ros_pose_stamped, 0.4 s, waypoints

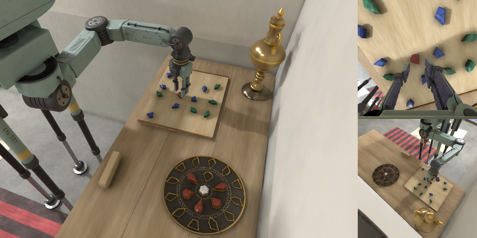R 528 384 64, 0 0 -100, 97 -25 0, 35. Base. Camera 862 -341 794, -28 59 -76, 90 43 0
pose: {position: {x: 0.5279, y: 0.3836, z: 0.0637}, orientation: {x: 0.790, y: 0.613, z: 0.000, w: 0.002}}
gripper: {position: 0.0355}
base: {forward: 0.0000, left: 0.0000, turn_left: 0.000}

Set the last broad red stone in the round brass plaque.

pose: {position: {x: 0.5228, y: 0.3935, z: 0.0506}, orientation: {x: 0.779, y: 0.627, z: 0.001, w: -0.001}}
base: {forward: -0.0003, left: -0.0001, turn_left: 0.000}
